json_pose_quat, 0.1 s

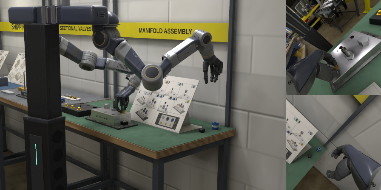R 403 -588 291, 0 0 -100, 99 -10 0, 49, tips 15 15 124, 24 79 125, 6 79 125, -10 40 66, -21 39 60. L 399 -71 82, 0 0 -100, 90 -43 0, 15, tips 23 -33 123, 24 -63 125, 5 -63 124, -10 -43 56, -22 -41 51. Base. Camera -1381 -1355 571, 83 53 -18, 54 -84 0
{"right": {"position": [0.403, -0.588, 0.291], "rotation": [0.001, -0.742, -0.671, 0.001], "gripper": 0.049, "thumb": [0.015, 0.015, 0.124], "index": [0.024, 0.079, 0.125], "middle": [0.006, 0.079, 0.125], "ring": [-0.010, 0.040, 0.066], "little": [-0.021, 0.039, 0.060]}, "left": {"position": [0.399, -0.071, 0.082], "rotation": [0.000, 0.845, 0.534, -0.001], "gripper": 0.015, "thumb": [0.023, -0.033, 0.123], "index": [0.024, -0.063, 0.125], "middle": [0.005, -0.063, 0.124], "ring": [-0.010, -0.043, 0.056], "little": [-0.022, -0.041, 0.051]}, "base": [0.000, 0.000, 0.000]}

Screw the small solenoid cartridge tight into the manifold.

{"right": {"index": [0.024, 0.078, 0.125], "middle": [0.006, 0.080, 0.125], "little": [-0.021, 0.039, 0.059]}, "left": {"position": [0.399, -0.070, 0.082], "rotation": [0.000, 0.849, 0.528, 0.001], "gripper": 0.002, "thumb": [0.022, -0.034, 0.123], "index": [0.024, -0.063, 0.124], "middle": [0.005, -0.062, 0.124], "little": [-0.021, -0.041, 0.052]}}
